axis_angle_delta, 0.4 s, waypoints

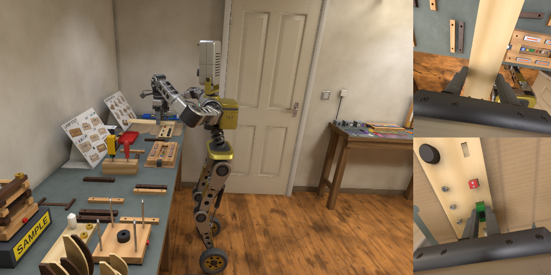R 366 -616 39, 0 0 -100, 100 -7 0, 15. L 340 270 341, 0 1 -100, -15 -99 -1, 57. Base. Camera 228 1566 742, -10 -93 -35, -99 9 5

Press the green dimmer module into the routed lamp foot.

right position: -0.1 1.0 5.3; rotation: -0.17 -0.92 -0.34 0.1; gripper: 0.7
left position: 0.0 0.0 0.0; gripper: 4.6
base: 0.0 0.0 0.0
